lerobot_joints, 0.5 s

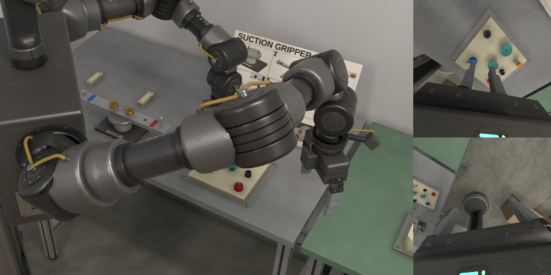R joints 126 25 -126 89 -72 32 148, 574 -267 418, 0 0 -100, 0 -100 0, 110. L joints 85 29 -110 91 -68 -4 -135, 529 240 126, -1 0 -100, 96 -27 -1, 30. Torso joints 940. Base. Camera 104 -1017 1311, 22 71 -67, 96 -26 3
{"right_j1.pos": 125.9, "right_j2.pos": 25.2, "right_j3.pos": -126.3, "right_j4.pos": 88.7, "right_j5.pos": -71.7, "right_j6.pos": 32.4, "right_j7.pos": 148.4, "right_grip.pos": 100, "left_j1.pos": 84.7, "left_j2.pos": 29.3, "left_j3.pos": -109.9, "left_j4.pos": 90.6, "left_j5.pos": -67.7, "left_j6.pos": -4.3, "left_j7.pos": -134.5, "left_grip.pos": 27, "t1.pos": 939.7, "forward.pos": 0.0, "left.pos": 0.0, "turn_left.pos": 0.0}

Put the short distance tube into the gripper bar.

{"right_j1.pos": 125.9, "right_j2.pos": 25.2, "right_j3.pos": -126.2, "right_j4.pos": 88.8, "right_j5.pos": -71.7, "right_j6.pos": 32.5, "right_j7.pos": 148.5, "right_grip.pos": 100, "left_j1.pos": 81.9, "left_j2.pos": 13.6, "left_j3.pos": -111.4, "left_j4.pos": 64.5, "left_j5.pos": -65.4, "left_j6.pos": 2.7, "left_j7.pos": -142.8, "left_grip.pos": 27, "t1.pos": 939.6, "forward.pos": 0.1, "left.pos": 0.0, "turn_left.pos": 0.0}
